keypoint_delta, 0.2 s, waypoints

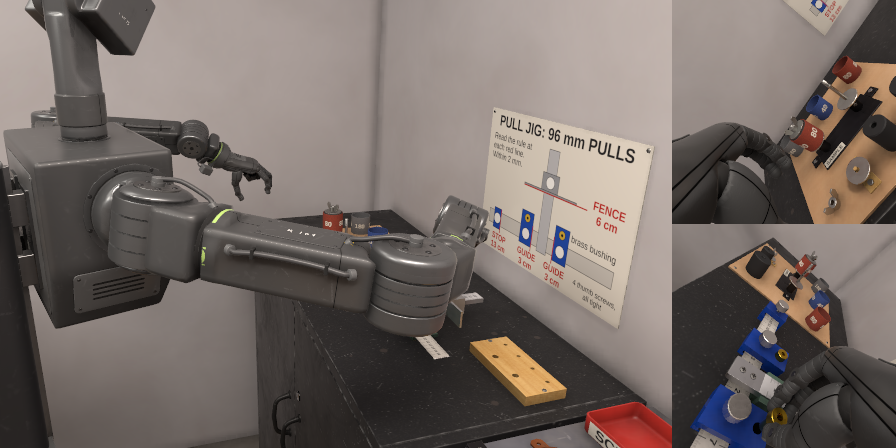R 173 463 946, 0 100 0, -14 0 99, 7, tips 13 29 104, 20 49 105, 5 49 104, -8 36 47, -18 35 43. L -196 400 1389, 19 94 28, -94 26 -23, 53, tips 12 -6 104, 20 -72 105, 5 -72 106, -8 -34 56, -18 -33 50. Base. Camera 561, 1 33 95, 100 -2 0

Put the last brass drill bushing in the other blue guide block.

R500500500499500507501500492t502512496i499493498m500496498r500499500l500499500 L500500500t500500500i500500500m500500500l500500500
